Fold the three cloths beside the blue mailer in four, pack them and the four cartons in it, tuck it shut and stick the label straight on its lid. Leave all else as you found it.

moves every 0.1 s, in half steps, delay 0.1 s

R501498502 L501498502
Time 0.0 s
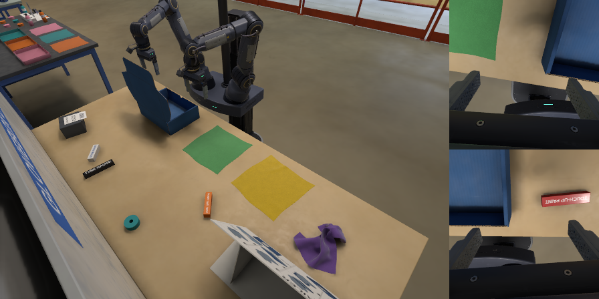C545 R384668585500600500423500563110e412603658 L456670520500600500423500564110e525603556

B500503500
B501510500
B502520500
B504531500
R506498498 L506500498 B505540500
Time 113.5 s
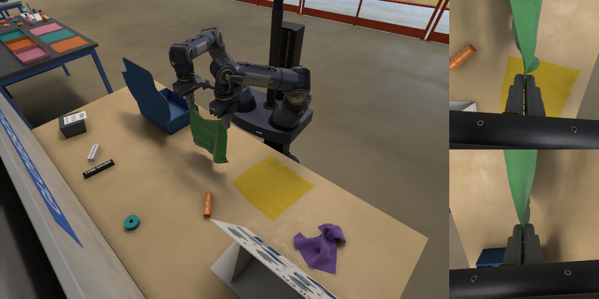C545 R456654468500600500430500429002e478612542 L493654433500600501570499571002e561624459

R510526511 L506524506
R519528519 L516528516
R523530524 L520530523
R523528524 L523528524
R520526523 L521528525
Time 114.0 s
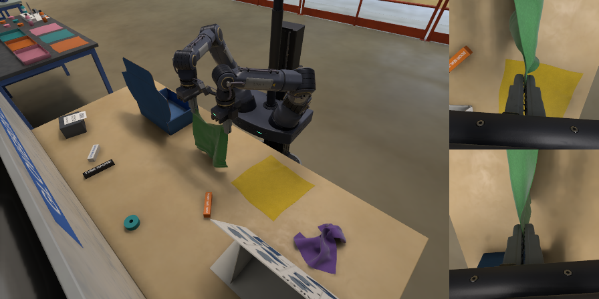C545 R459662471500600500430500429002e479609547 L495661435500600500570500572002e567623458

R520522523 L523524524
R523522524 L523522524
R523520524 L523520526
R523520524 L523520526e528496501
R523520526 L523520526
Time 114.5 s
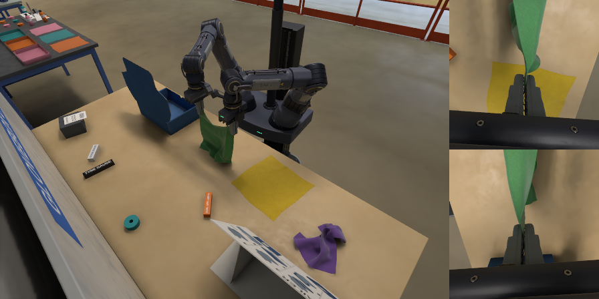C545 R465669478500600499430500429002e480605556 L501669442500600500570500571002e578620460

R523518526 L525520525
R523520526 L523520526
R523520524 L523520526
R521520525 L523520524
R523520524 L523520524
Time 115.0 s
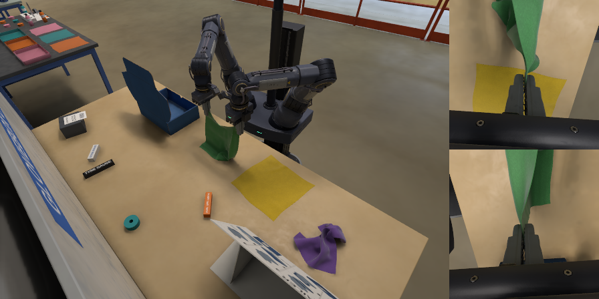C545 R471674483500600499430500429002e481604561 L507674447500600500570500572002e584618463

R523522524 L523522526
R521522525 L523522524
R520522523 L520520523
R520522523 L522522522
R519520521 L520520523
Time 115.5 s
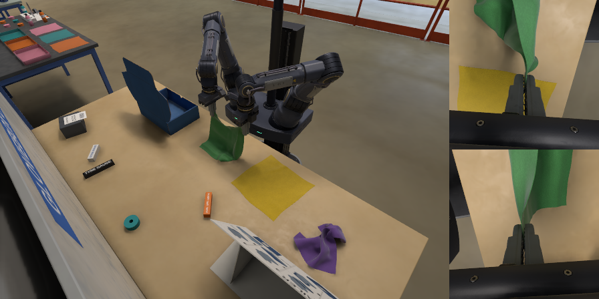C545 R477681490500600499430500429002e482602566 L514681454500600500570500571002e591614468

R519518519 L518518522
R516516518 L516516518
R514512517 L516514516
R511510513 L513510513
R510510511 L510508511
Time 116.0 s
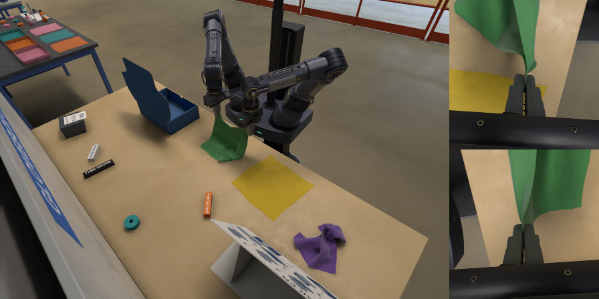C545 R481686494500600499430500429002e482602569 L518686458500600500570500572002e594613471

R509508510 L508508510
R507506508 L505506509
R504504505 L504502507
R503502503 L504500505
hold
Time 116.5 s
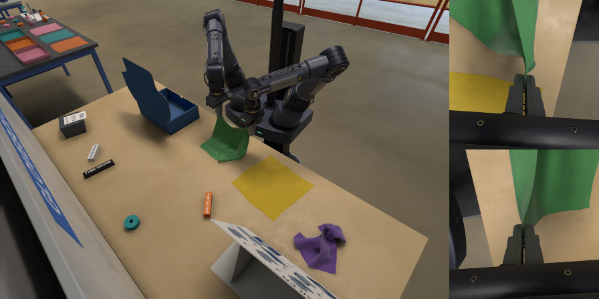C545 R483688496500600499430500429002e482601570 L520688460500600500570500571002e595612472

L501500502
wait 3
R501498502 L501498502
R501496502 L501496502
R501492502 L501492502
R501490502 L503490501
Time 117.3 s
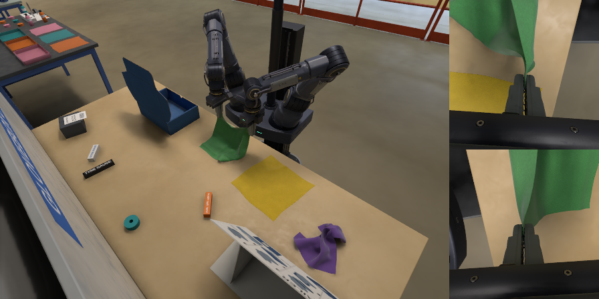C545 R483688496500600500430500429002e482601570 L520688460500600500570500571002e595612473

R501486502 L503486501
R503484501 L501484502
R503482503 L501482502
R503480503 L503480501
R503476503 L504474501
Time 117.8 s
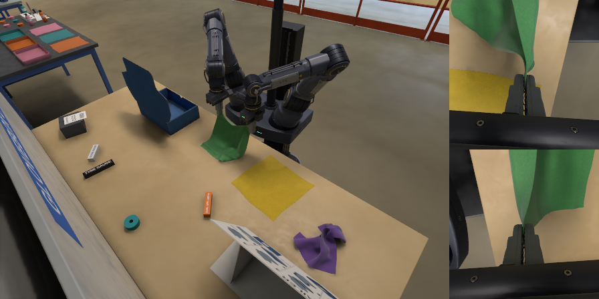C545 R483684496500600499430500429002e482601571 L520684460500600500570500571002e596611474

R503474503 L503472503e505500503
R503470503 L503472503
R504468505 L505470503
R506466504 L506466504
R506464506 L506462504
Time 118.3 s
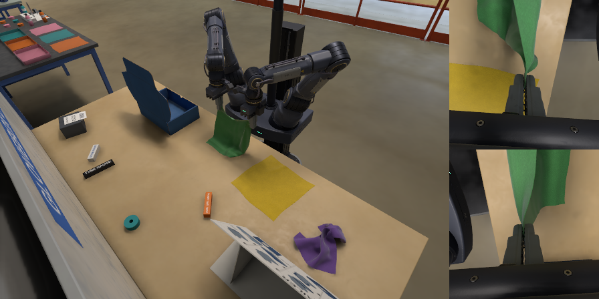C545 R484675497500600499430500429002e483601574 L521675461500600500570500571002e598610477

R509462508501498502500 L506462506
R509460510 L509460508
R513456513 L513456513
R516454518 L517454520
R520454523 L520454523499500498500
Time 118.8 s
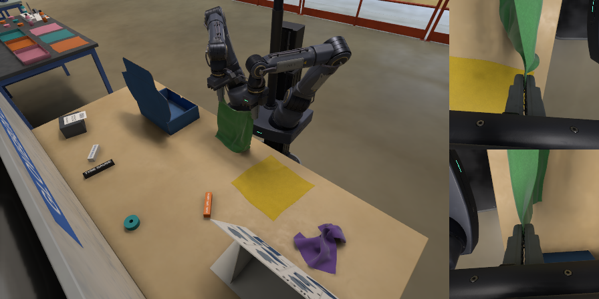C545 R487664499499600500430499428002e483601578 L524664463500600500570500571002e600607484

R521458525 L520456523
R519464521 L518462522
R514474517 L516472516
R504490507 L506492506
R497506497 L497508497
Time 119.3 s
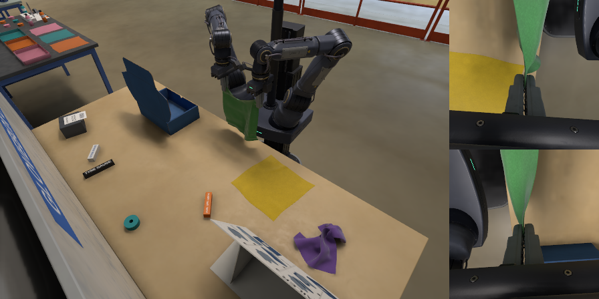C545 R491656504499600500430499428002e484600582 L528656467500600500570500571002e602605492

R487524487 L487524487
R481534481e506498481 L481534481
R478534478 L478534478
R478530478 L478530478
R477526480 L479526480
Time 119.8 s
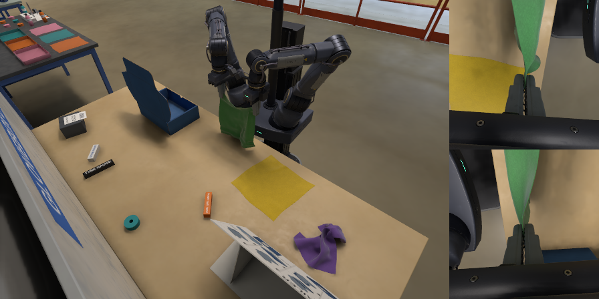C545 R487663499499600500430500428002e484600578 L524663463501600500570499571002e599607483

R476524478 L476526478
R475524476 L477524476
R475524476 L477522476
R476524478 L477522476
R476522478 L476524478e479522463
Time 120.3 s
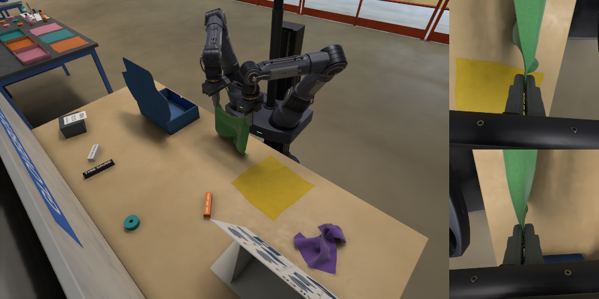C545 R480671492499600500430500428002e483601569 L517671455501600500570499571002e593612471

R476524478 L476524478
R478524478501500497500 L478524478500500500500
R479526480503500497500 L479524480501500497500
R479526480503500497500 L481526479503500497500
R479526480503500497500 L481528479503500497500
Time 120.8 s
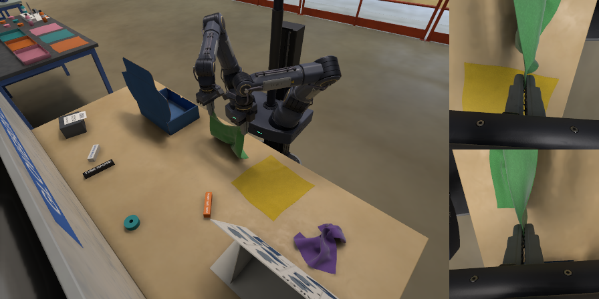C545 R473678485501600502430503428002e482604560 L510678449502600502570497571002e586618462

R479526480503502497500 L479528480503500497500
R479528482503500497500 L479528480503500497500
R479528480503500495500 L481528479505500496500
R481526481503500495500 L481526481505500496500
R481528481503500497500 L481526481503500497500
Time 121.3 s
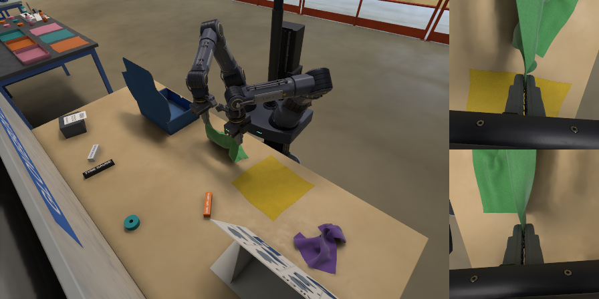C545 R468685480505600505430507429002e479607553 L505685443505600506570492571002e579623456

R479528482503500497500 L481528481503500497500
R479528482505500496500 L481528481503500497500
R479526480505500496500 L479528480503500495500
R481526479503500497500 L479526480503500495500
R481526481504500494500 L481526481504500494500
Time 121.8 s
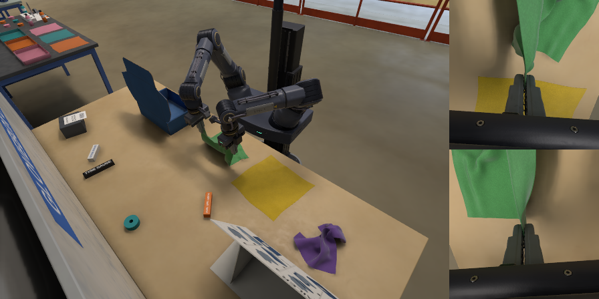C545 R462693474509599510431513429002e476613543 L499693437509599509570487571002e571630451

R479528482506500494500 L481526481506500494500
R479528482506500494500 L481528481506500494500
R482526483506500494500 L481528481506500494500
R482526483506500494500 L482526483506500494500
R481526481506500494500 L482526483506500494500
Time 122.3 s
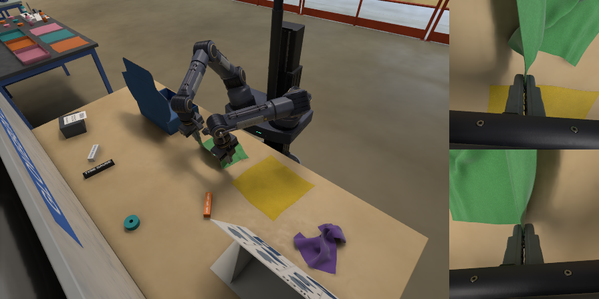C545 R456702468515597517432523430002e470623530 L493702431516597516568477569002e558641447

R482524483506500494500 L482524483506500494500
R482524483506500494500 L482522483506500494500
R482522485504500494500 L485520486506500494500
R485520486504500494500 L485520486504500494500
R487518487504502494500 L487518487504500494500
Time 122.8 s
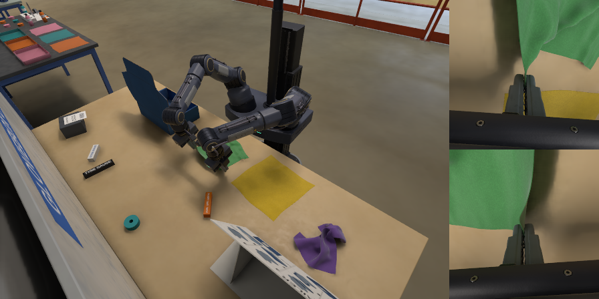C545 R451708463521595521434530431002e467633523 L489708426521595522567469568002e549648446

R490516489505500496500 L488516489
R491514490503500497500 L491514490503500497500
R491512492503500497500 L493512492503500497500
R492510494503500497500 L492510494503500497500
R494508496 L492508496501500497500
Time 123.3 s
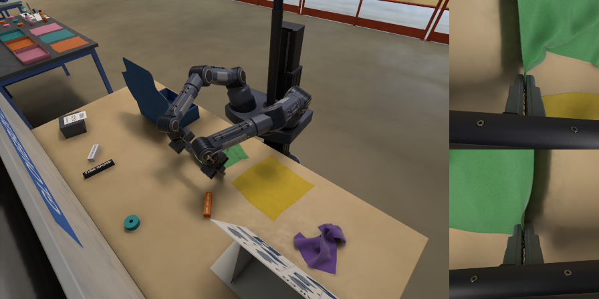C545 R448712460525594525435535433002e464643517 L486712423525594525566465567002e540656448

R495506497501500497500 L497506497501500497500
R497504497 L497504499501500497500
R497504499 L498502501
L500502500
R501500502
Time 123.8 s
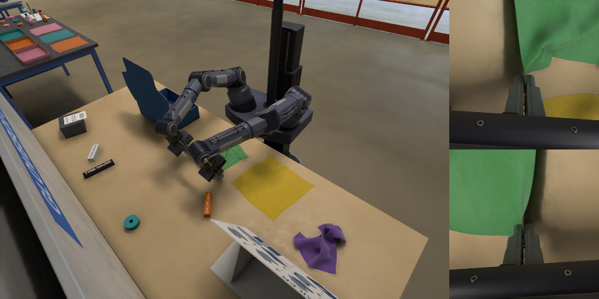C545 R447714459526593526435537433002e463649515 L484714422526593526565463566002e534660450

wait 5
L503498503
hold
hold
hold
L503498501501500502500
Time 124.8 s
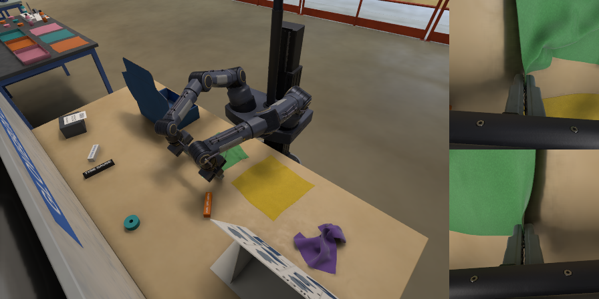C545 R447714459526593526435537433002e463649515 L484714422526593526565463566002e535660450

L503498501499502503500
L502496499496504506500
L502496499493504511500
L500494500490506514500
L500492500487508517500e548472484
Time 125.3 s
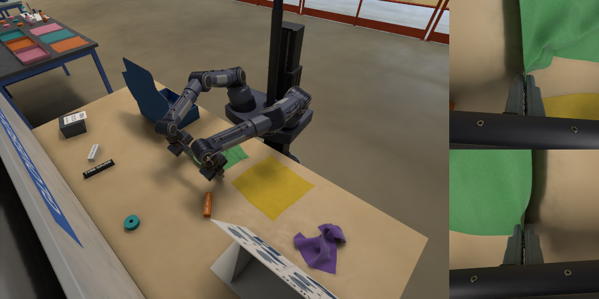C545 R447714459526593526435537433002e463649515 L484714421521595522569469566002e539657448

L499492498485510520500e554472484
L499494496484510522500e554472486
L499494496482510523500
L499492496482510523500
L499492496482512523500
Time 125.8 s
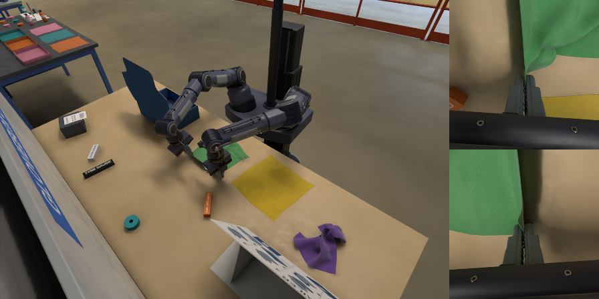C545 R447714459526593526435537433002e463648514 L484712420504600506578493562002e554648444

L499494496483512525500
L497494497483512525500
L499494496482510523500
L499496498483510525500
L497496499485512526500
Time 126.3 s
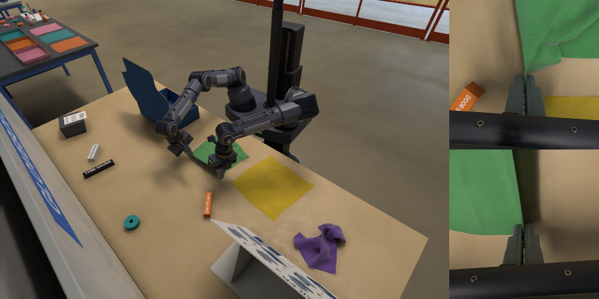C545 R447714459526593526435537433002e463649514 L483711419479597489583524551002e570640444

L497498497487512525500
L497498497487512525500
L497498499488510527500
L499498498488510527500e547510495
L499500498490512527500
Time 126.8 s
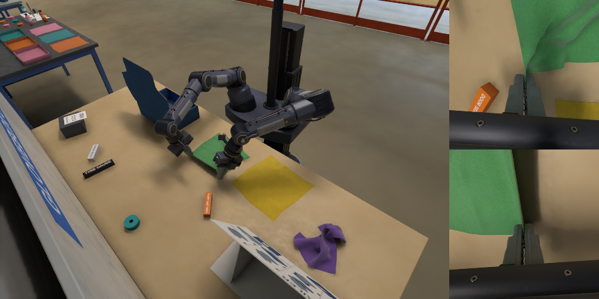C545 R447714458526593526435537433002e463649514 L482711418454587481579549537002e583639444

L499502498490512527500
L499502498488510527500
L499502498488510527500
L499502498489510525500
L501502497490508522500
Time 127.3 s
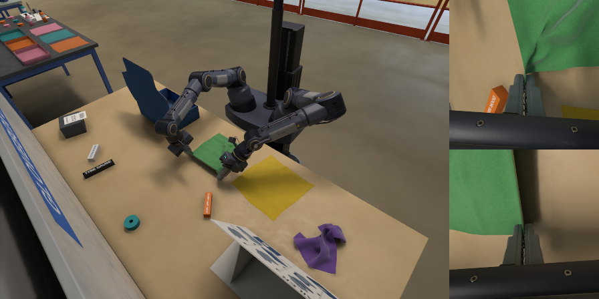C545 R447714458526593526435537433002e463649514 L481712417434573479568569525002e592641444

L501504497493506517500
L501504497494506513500
L501502497496504508500
L503500497497502505500
hold
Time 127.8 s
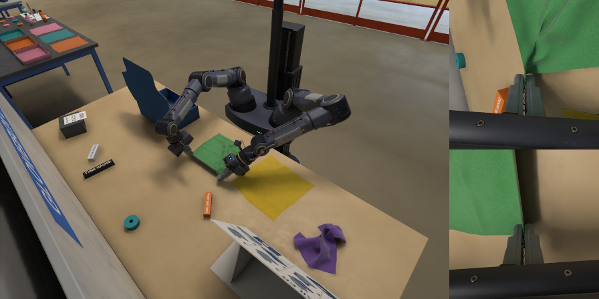C545 R447714458526593526435537433002e463649514 L481712417424562480559579517002e597645443

L502500499
hold
hold
hold
R496500501497500505507 L504498499499498498510
R494500500493500511515 L503498497499498498513
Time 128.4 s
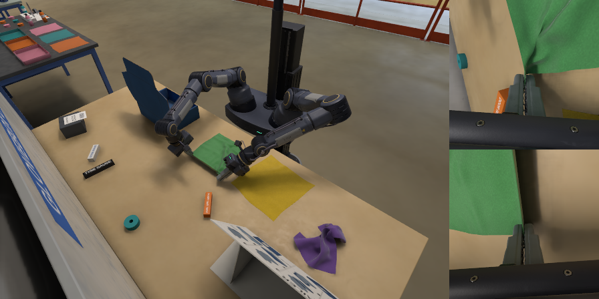C545 R447714458526593526435536433002e464648515 L481712417424561480559579517002e596644443

R492498501491500511500 L503498497
R491498499489500512519 L503498497499500498517
R494498496489500510500 L500496500500500500500
R497498497490500509505
R494500496490500509500 L501498497
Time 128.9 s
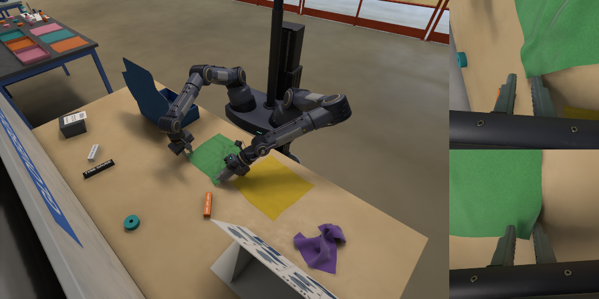C545 R445714457517597518432525431021e465642518 L481712416424562479559579517019e597645443

R494500496490500509500 L503498495
R492502496490500509500 L504498492
R492500494490500509504 L503498491500500500503
R491500492489500510500 L504498486
R493502492489500510500 L505498484
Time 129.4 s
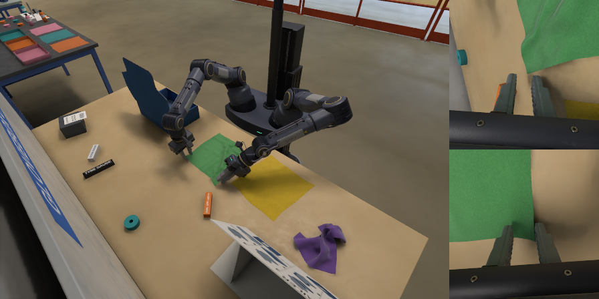C545 R443714455508599510430513429028e466636520 L482712414424562479559579517019e598647442

R494502494490500509500 L506498485
R492500496492500507503 L504498488
R495500497493500504500 L503500491
R496498499495500504500 L502498493
R498494501 L501494497499498498500
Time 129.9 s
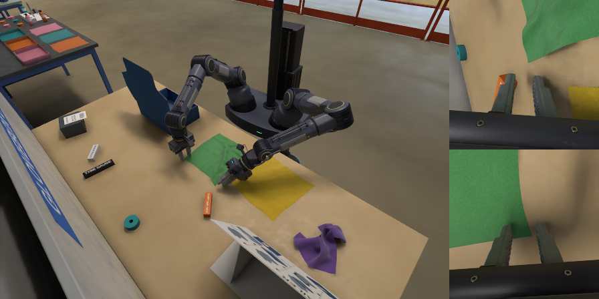C545 R441715453501600502430502429031e468633523 L483712410424561480559579517022e600651441

R503488501500500500503 L502492499501496496504
R504478499500500500500 L504486501503494491500
R506466498500500500504 L508480499506492485508
R508456498e515492499 L511472503506490481500
R508452498500500500503 L514468504508486479505
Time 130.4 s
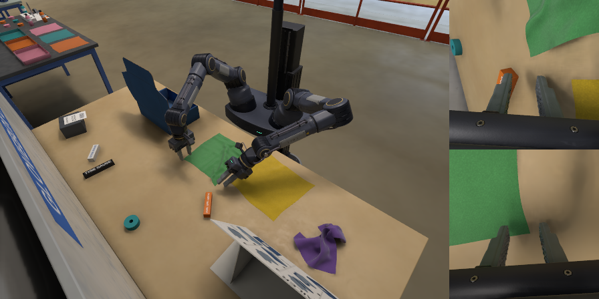C545 R442709452500600501430501429038e470631523 L485708409431569478565573523030e598645443

R508452499 L518468505508486479500
R506452500 L520466508509486476504
R508456506 L522464510509484476500
R512460511500500500503 L522464510509484476503
R518460515 L525466511510486478500
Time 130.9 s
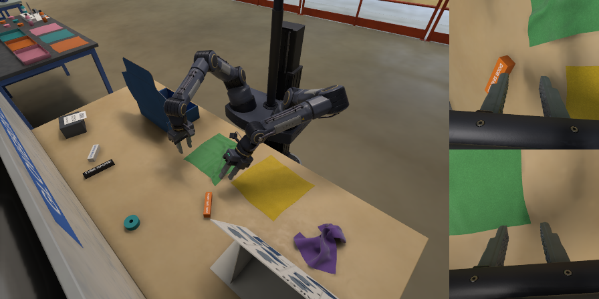C545 R444698452500600501430500429041e472628524 L489700410448582475574557536039e593636447

R521460520 L526464515512486479500
R525462525 L528464520514486479500
R529464531500500500504 L531462524514486479504e484488507
R531466536 L534464527514486479500
R534466539 L537464530515486480500
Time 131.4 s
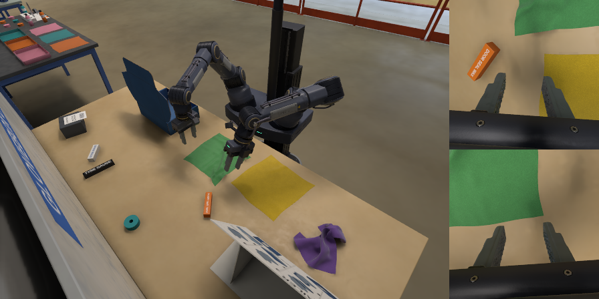C545 R451687458500600501430500429048e476618533 L498690415471594481577534553046e589629452

R536468545 L540462533517486480500
R536474545 L538464534515488480504
R532478540 L533468531513488481500
R530482534500500500503 L530474528510490484500
R519490525 L521482518505494490500
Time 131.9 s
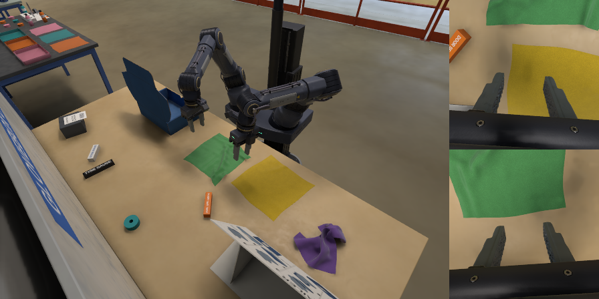C545 R460680469499600500430500429048e480610545 L508681423490599491574513566050e587624456

R512494517 L513488513504496494500
R505496509
L501498502
L501498502
hold
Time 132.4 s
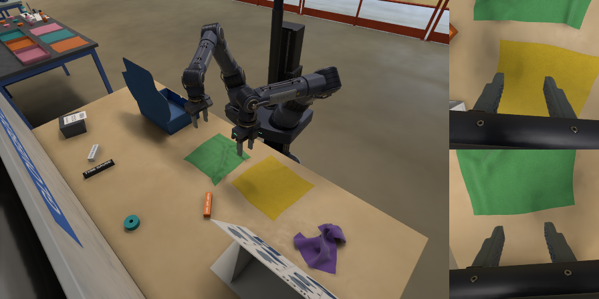C545 R463679471499600501430500429051e480609547 L510679425494600494573508568050e587623457

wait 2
R507504508 L498502513
R513510515 L496508527502502499500
R523520526 L491516543501504497500
R530530534500500500497 L488526559501504497497
R534538539 L488536567503504497500
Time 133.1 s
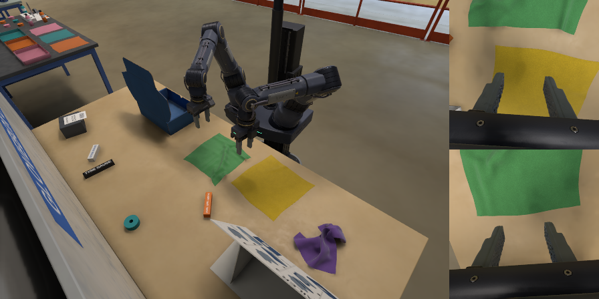C545 R466682474499600501430500429051e481607550 L509681430495600495574507567050e587623458

R536544539 L488542567503506497500
R532546534 L490544558503506497500e491510490
R531550532499500498500 L492548553503506497500
R526552527 L498552545503506497500
R521552525 L502552537503504497500
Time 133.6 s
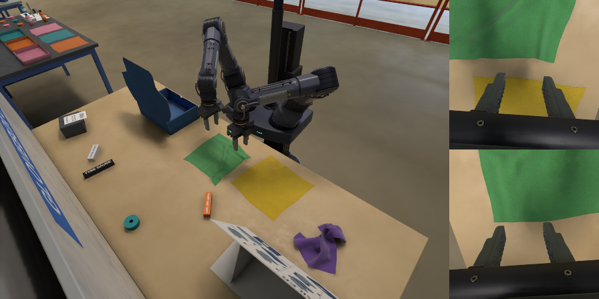C545 R475694483500600500430500429048e482605555 L506693446498600497577503563047e585623457

R517556520 L505556528504504499500
R513556515500500500497e506504481 L507558521504504499500
R510554511e507506477 L509558514
R508552510 L509556508
R504538507 L506542504
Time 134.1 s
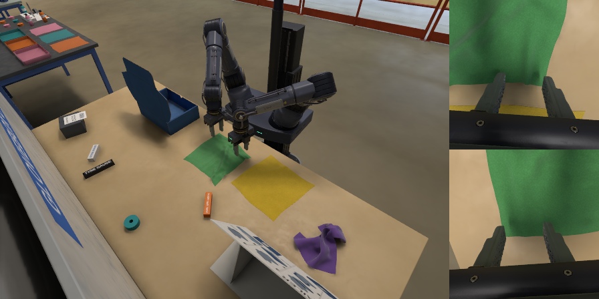C545 R479709488500600500430500429048e483606552 L508709453500600500579500561047e582627453

R503522503 L503524503
R501510504 L503510503
R501502502
hold
hold
